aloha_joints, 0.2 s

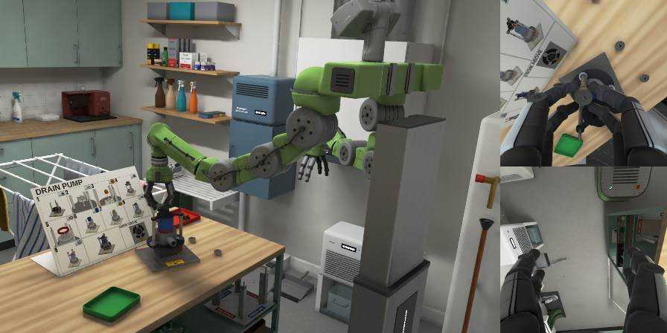R joints 27 -13 91 34 122 146 4, 465 -394 210, 0 0 -100, 0 100 0, 126, tips 18 -74 147, 18 74 147, -18 74 147, -18 -74 147. L joints 10 46 5 60 122 145 156, 647 294 179, 0 0 -100, -72 -69 0, 14, tips 18 15 147, 18 -15 147, -18 -15 146, -18 15 146. Torso joints 841. Base. Camera -624 1213 759, 65 -71 -26, -73 -68 5
[0.171, 0.810, 0.084, 1.049, 2.135, 2.533, 2.722, 0.11, 0.018, 0.015, 0.147, 0.018, -0.015, 0.147, -0.018, -0.015, 0.146, -0.018, 0.015, 0.146, 0.475, -0.236, 1.587, 0.600, 2.121, 2.548, 0.075, 1.00, 0.018, -0.074, 0.147, 0.018, 0.074, 0.147, -0.018, 0.074, 0.147, -0.018, -0.074, 0.147, 0.841, 0.000, 0.000, 0.000]

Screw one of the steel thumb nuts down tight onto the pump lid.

[0.171, 0.813, 0.082, 1.046, 2.138, 2.528, 2.722, 0.08, 0.018, 0.011, 0.146, 0.018, -0.012, 0.147, -0.018, -0.013, 0.146, -0.018, 0.013, 0.146, 0.475, -0.235, 1.586, 0.600, 2.121, 2.548, 0.076, 1.00, 0.018, -0.074, 0.147, 0.018, 0.074, 0.147, -0.018, 0.074, 0.147, -0.018, -0.074, 0.147, 0.841, 0.000, 0.000, 0.000]
